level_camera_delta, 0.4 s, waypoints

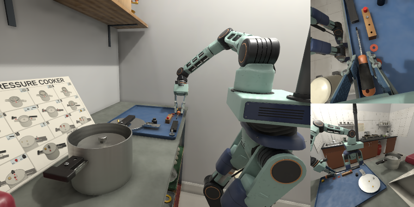R 160 287 1020, -13 83 -54, -97 0 24, 26. Base. Camera 1124, 0 23 97, 100 -2 0

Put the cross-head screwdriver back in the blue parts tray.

R500507500500500500474
